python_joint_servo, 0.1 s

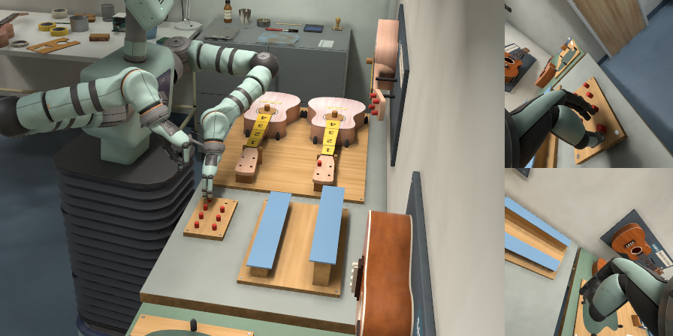R joints 108 124 -78 125 118 -88 67, 382 -434 287, 0 1 -100, 97 -25 0, 0, tips 17 37 67, 15 39 104, 5 37 62. L joints 98 23 -92 113 66 -53 69, 326 -136 35, 0 0 -100, -30 95 0, 30, tips 12 -18 104, 20 -61 105, 6 -61 105. Torso joints 236. Base. Camera 893 -1484 934, -27 83 -49, 95 32 2
right.servo_j([1.878, 2.172, -1.369, 2.187, 2.059, -1.529, 1.174])
right.gripper.move(0.000)
right.move_thumb(0.017, 0.037, 0.067)
right.move_index(0.015, 0.039, 0.104)
right.move_middle(0.005, 0.037, 0.062)
left.servo_j([1.708, 0.409, -1.614, 1.980, 1.152, -0.920, 1.208])
left.gripper.move(0.030)
left.move_thumb(0.012, -0.018, 0.104)
left.move_index(0.020, -0.061, 0.105)
left.move_middle(0.006, -0.061, 0.105)
torso.move(0.236)
base.move(0.000, 0.000, 0.000)

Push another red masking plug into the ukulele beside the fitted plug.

right.move_index(0.015, 0.040, 0.105)
left.servo_j([1.698, 0.409, -1.618, 1.977, 1.141, -0.918, 1.206])
left.gripper.move(0.026)
left.move_thumb(0.012, -0.021, 0.104)
left.move_index(0.020, -0.058, 0.105)
left.move_middle(0.006, -0.058, 0.105)
